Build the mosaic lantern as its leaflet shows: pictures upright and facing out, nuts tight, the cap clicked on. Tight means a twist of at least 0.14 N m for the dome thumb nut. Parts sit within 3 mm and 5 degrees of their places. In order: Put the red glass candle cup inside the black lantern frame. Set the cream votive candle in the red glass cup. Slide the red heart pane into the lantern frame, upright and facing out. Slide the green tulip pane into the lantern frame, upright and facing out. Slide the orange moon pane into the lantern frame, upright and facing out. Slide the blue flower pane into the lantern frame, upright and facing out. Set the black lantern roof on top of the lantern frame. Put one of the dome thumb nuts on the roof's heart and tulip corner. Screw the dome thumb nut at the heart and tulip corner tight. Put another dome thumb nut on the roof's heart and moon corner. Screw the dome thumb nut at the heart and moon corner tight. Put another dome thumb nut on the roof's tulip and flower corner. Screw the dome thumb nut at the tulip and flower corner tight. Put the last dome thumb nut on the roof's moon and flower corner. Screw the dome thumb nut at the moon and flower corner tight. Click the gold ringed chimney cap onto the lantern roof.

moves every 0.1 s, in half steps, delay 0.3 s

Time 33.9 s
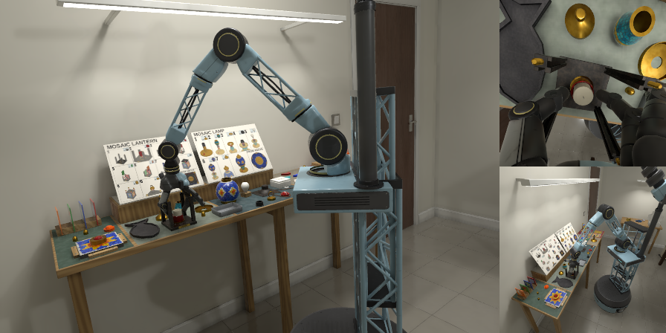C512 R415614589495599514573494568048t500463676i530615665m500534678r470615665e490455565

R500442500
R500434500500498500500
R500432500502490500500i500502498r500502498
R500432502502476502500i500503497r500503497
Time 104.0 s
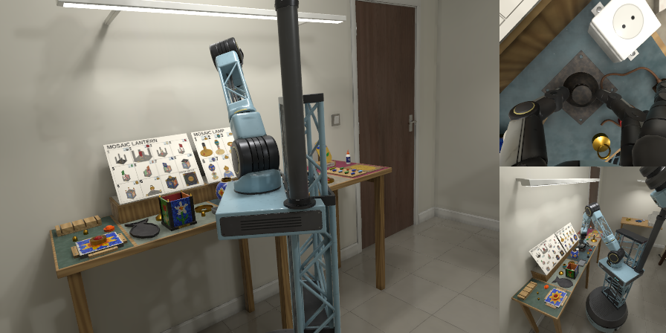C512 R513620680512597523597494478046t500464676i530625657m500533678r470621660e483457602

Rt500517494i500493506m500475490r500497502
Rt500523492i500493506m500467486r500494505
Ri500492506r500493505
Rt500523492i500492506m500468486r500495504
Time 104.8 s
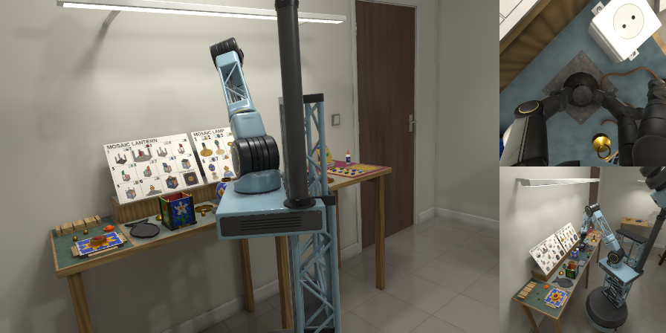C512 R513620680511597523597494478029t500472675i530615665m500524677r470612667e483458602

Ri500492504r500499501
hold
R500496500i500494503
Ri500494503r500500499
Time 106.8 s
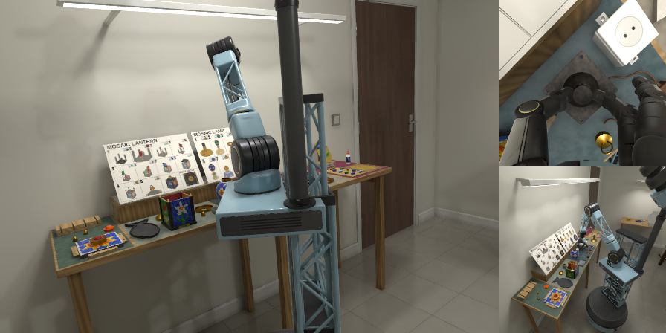C512 R510616683512597523597494478029t500472675i530595676m500524677r470596676e480457600

R500456498
R500438498
R495416495498496500500
R490400489498490498500
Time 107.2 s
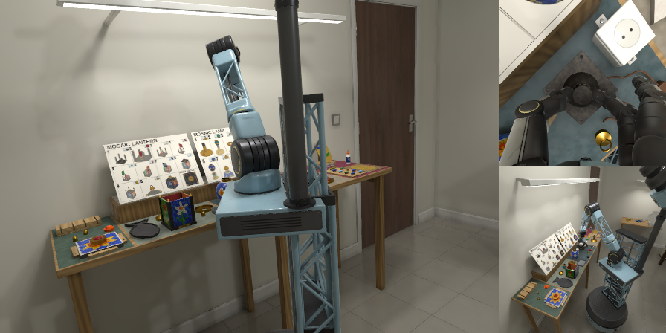C512 R510613683512597523597494478029t500472675i530595676m500524677r470595676e479455598

R481388481495482497500e508450422
R469384471491472495500e517448414
R457392456489460494500
R442408442485446494500
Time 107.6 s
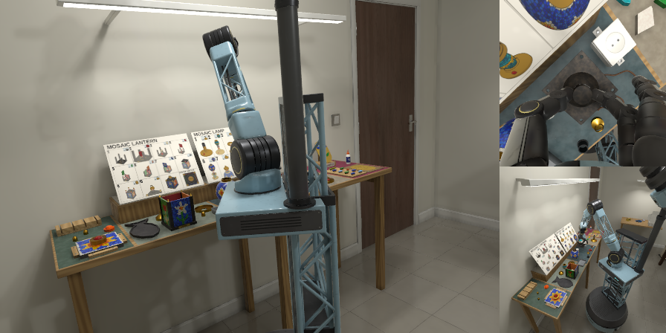C512 R509597682511597523598493481029t500472675i530595676m500524677r470595676e478448587

R426432431483434493500
R419456422481424493500
R411478415481418495500
R409492413481416497500
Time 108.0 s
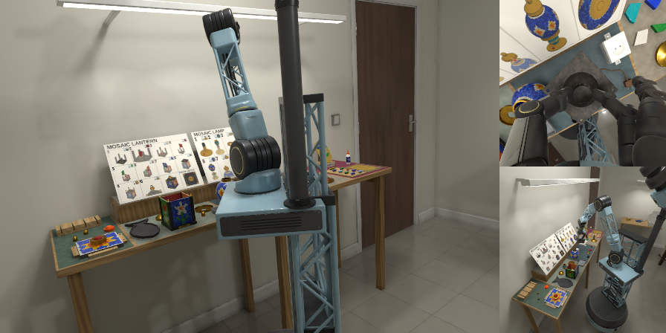C512 R500574673509598519599489511029t500472675i530595676m500524677r470595676e483437568

R409500411481414497500
R409502411482414499500
R409502411482416503500
R409502411485416506500
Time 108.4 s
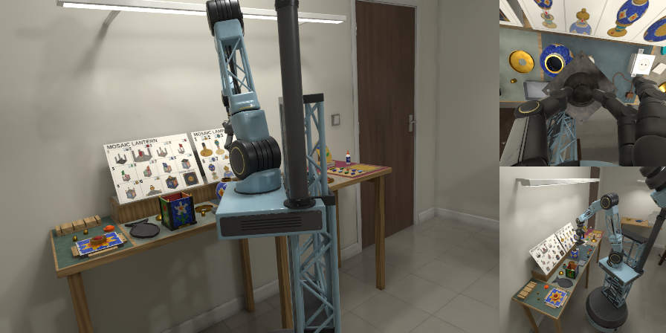C512 R481569655504599510575490565029t500472675i530595676m500524677r470595676e487431554

R409502411485414508500
R409502411485414510500
R409502411488416512500
R409502411490416514500
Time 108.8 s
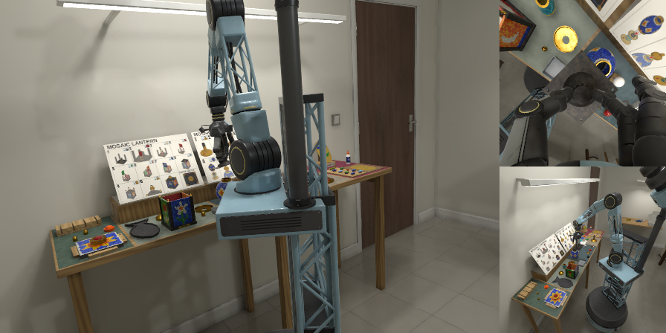C512 R462569636500600500522500598029t500472675i530595676m500524677r470595676e488429547

R409502413490414516500
R411506413491416518500
R411510413491416520500
R411516413491418522500
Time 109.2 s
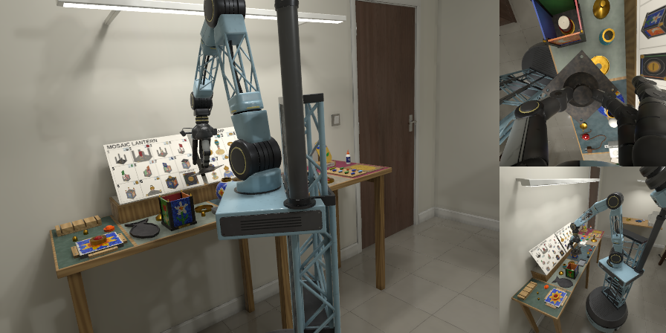C512 R443570617495599491460507591029t500472675i530595676m500524677r470595676e488429543

R419530424493428521500
R433544438495442519500e473512533
R461548462498464512500e477512536
R485542482499484506500
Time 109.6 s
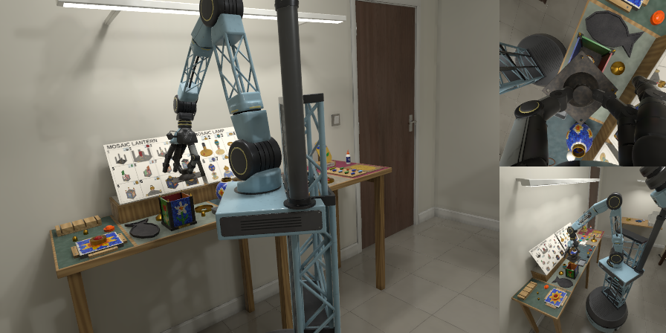C512 R424572598491598481413502550029t500472675i530595676m500524677r470595676e485429543

R495524495
hold
hold
hold
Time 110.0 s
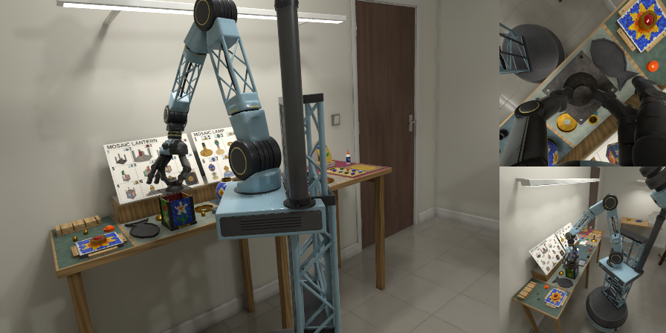C512 R414582589489596476403495522029t500472675i530595676m500524677r470595676e479431549

R500506500
R502512500
R502516500
R500514500
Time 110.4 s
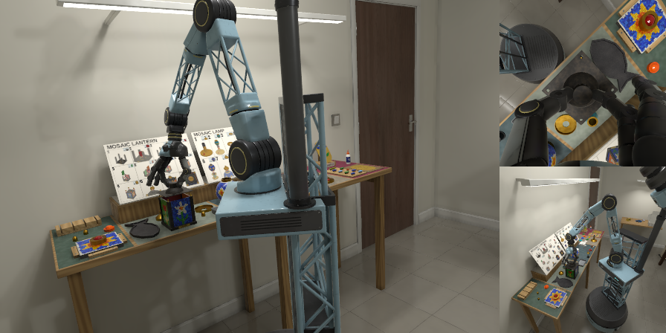C512 R414583589489596476403494522029t500472675i530595676m500524677r470595676e479432550

R500514500
R500514500
R502508500500500502500
hold
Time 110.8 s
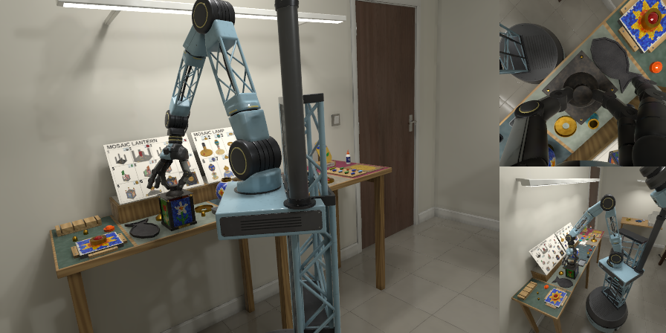C512 R414586589488596476403494522029t500472675i530595676m500524677r470595676e477432552

hold
hold
hold
hold
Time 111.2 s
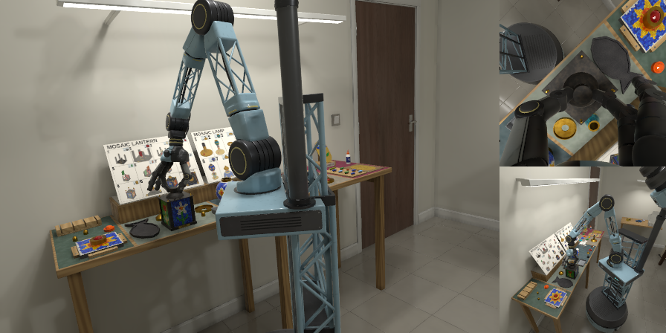C512 R414588589488596476403493522029t500472675i530595676m500524677r470595676e477433553

R500500500t500511496m500482494
Rt500501500m500499500
Rt500499500m500501500
hold
Rt500499500
Rm500500499
Rt500495500i500502499m500504500r500502499
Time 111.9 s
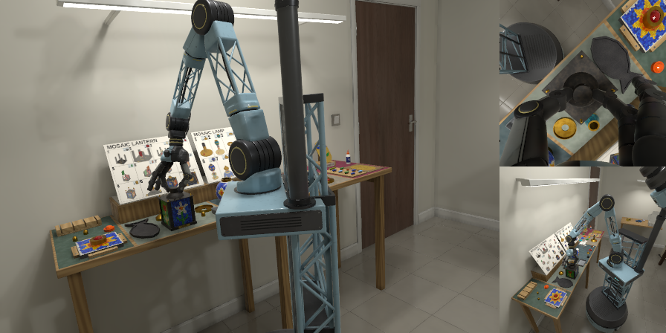C512 R414588589488596476403493522033t500470675i530595676m500527678r470595676e477433553

Rt500492500i500515492m500508500r500515492
Rt500492500i500517491m500508500r500517491
Rt500496500i500516490m500505500r500517490
Ri500514490r500516489
Ri500512491r500513490
R500490500t500503501i500511491m500498501r500511491
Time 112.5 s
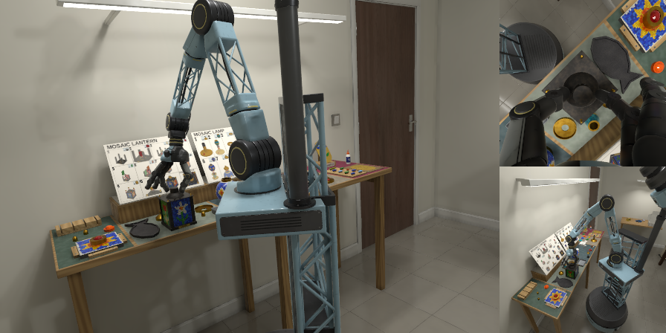C512 R414588589488596476403493522047t500463676i530609669m500534677r470608669e477433553

R500472500t500506501m500494501
R498448498500498500500t500510500m500491500
R493430495500496500500t500504499m500495499r500501500
R469436483502486502500t500511497i500501499m500484495r500495504
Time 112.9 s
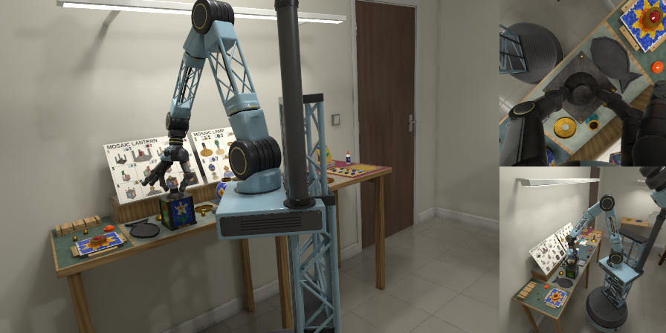C512 R414587589488596476403493522047t500464676i530623659m500534678r470623658e477433553

R434460466507468505500t500502500i500505496m500498500r500499500
R410496456511458506500t500503500i500504496m500496500
R403530453511454506500t500511497i500502498m500487496r500502499
R404550455509456507500t500500501i500504496m500501501r500506495
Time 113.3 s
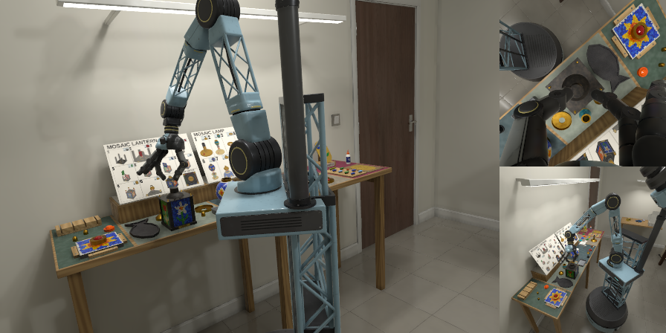C512 R410574587488597477401491514027t500473675i530619662m500522676r470622659e482430545

R399556461509458507500i500503497m500504502r500505496
R397554466509460507500i500503497r500504496
R396550470509462507500i500503497
R393548477509464505500i500506494
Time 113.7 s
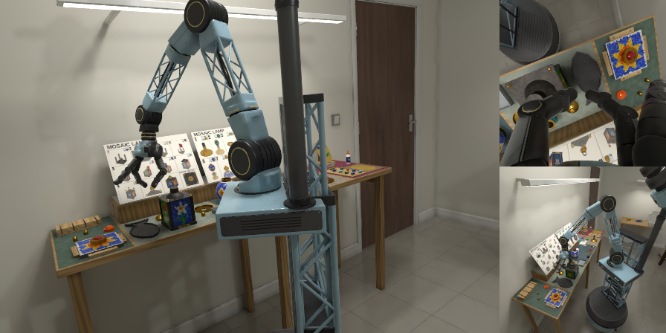C512 R389580577491598481403488480016t500478674i530619662m500517675r470622659e472433549

R390548481509466505500
R388546483507468505500
R388542485507468505500
R389540489507470505500
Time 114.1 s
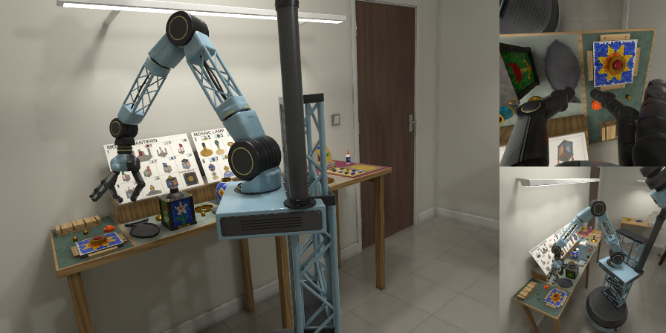C512 R366591572494599485413487453027t500474676i530618663m500524678r470624657e453441556

R387540490507470505500i500506495
R387542492507472503500i500503497
R388544494507472503500i500503497
R394544493507472503500i500503497
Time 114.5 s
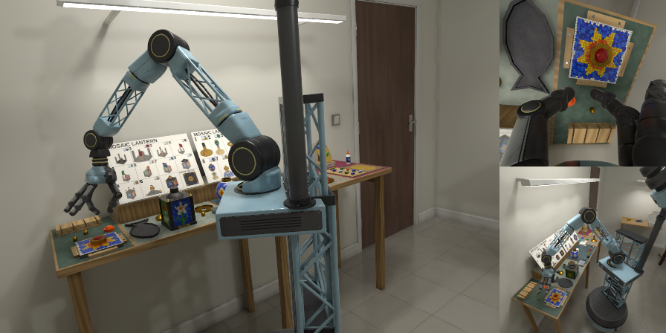C512 R342600569495599488426488433027t500474676i530619662m500524678r470625657e434454561

R404542493507476503500
R428542495505482503500
R461540498503490504500
R486528500
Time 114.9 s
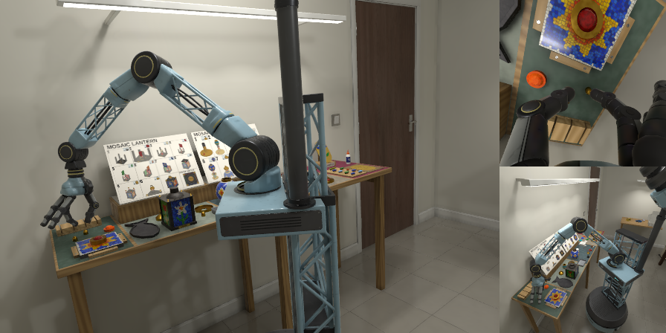C512 R319609567497600491443491419027t500474676i530623658m500524678r470625657e416470562

R498512500
hold
hold
hold
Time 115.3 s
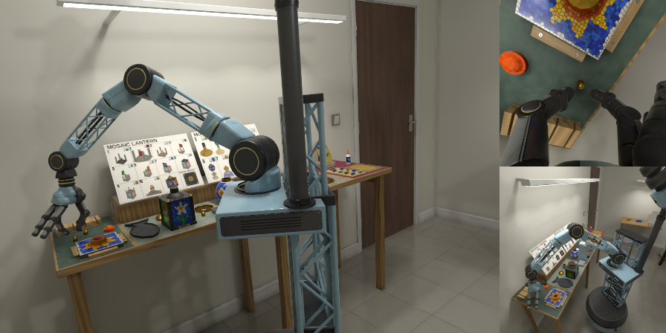C512 R311616567497600492448492415027t500474676i530624657m500524678r470625657e408480562

R500514500
R500530500
R500538500
R500532500500498500500
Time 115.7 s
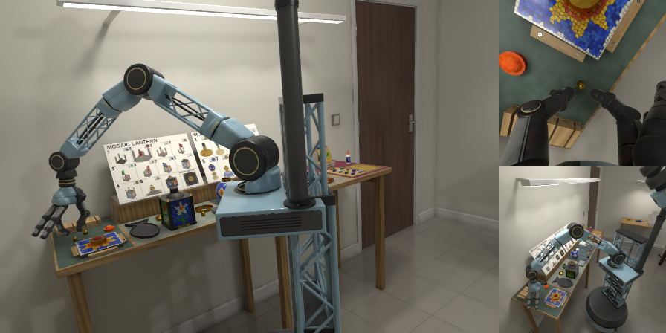C512 R311617567496600492448491415027t500474676i530624657m500524678r470625657e408480562

R500518500
hold
R500502500
Rt500502500m500498500
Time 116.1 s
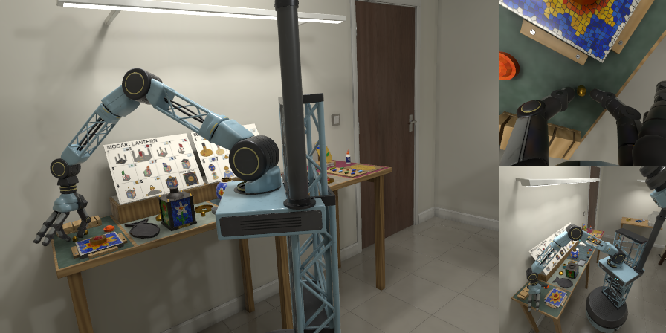C512 R311624567496600492449491415027t500474676i530624657m500524678r470625657e406483563

Rt500505500m500495500
hold
Rt500505500m500495500
Rt500505500m500495500
Rt500505500m500495500
Rt500505500m500495500
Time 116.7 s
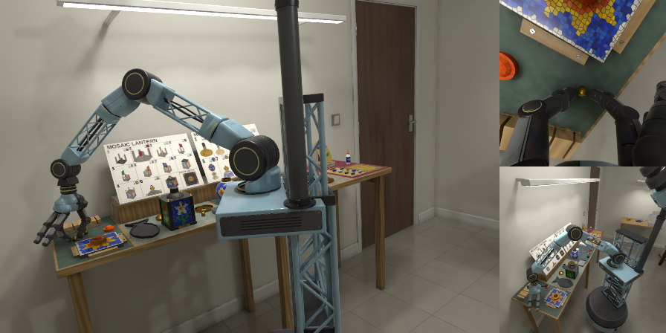C512 R311624567496600492449492415021t500476676i530624657m500520678r470625657e405484563

Rt500502499m500497499r500499501
Rt500504498i500495505m500493497r500495505
Ri500493506r500493506
Rt500506498i500493506m500492497r500493506
Ri500492506r500492506
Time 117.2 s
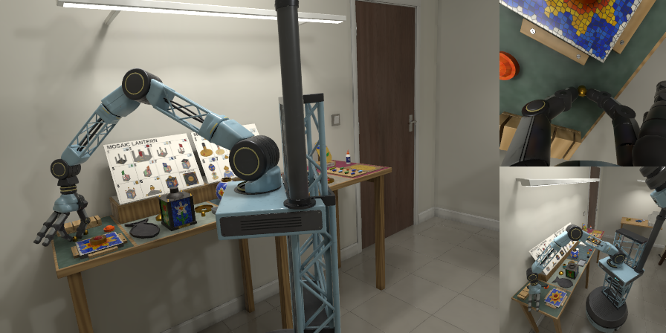C512 R311624567496600492449492415014t500480677i530624657m500517679r470625657e405483563

Ri500492506r500492506
Ri500492506r500492506
Ri500492505r500492505
R500500500
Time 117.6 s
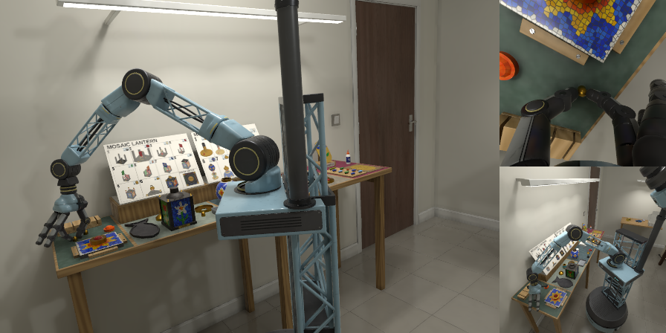C512 R311624567496600492449491415013t500480676i530617663m500516678r470617663e405484563

R500490500
R502478500i500496502r500496502
R506464501500498500500
R516456501500494500500
